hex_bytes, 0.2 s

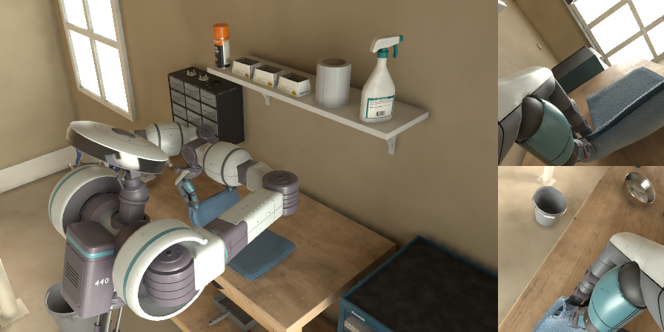R -257 1111 1607, 24 93 -26, -63 36 69, 4, tips 20 36 154, 30 60 154, 6 60 154. L -108 1110 1726, 26 93 -28, -62 38 69, 3, tips 21 -39 153, 30 -63 155, 5 -63 156. Camera 1255, -1 50 86, 100 3 0

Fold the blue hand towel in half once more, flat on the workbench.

7FD9CD8D386280A7FEFFF80080080080080080080080080080A9CC8CA8648197F3FFF800800800800800800800800800
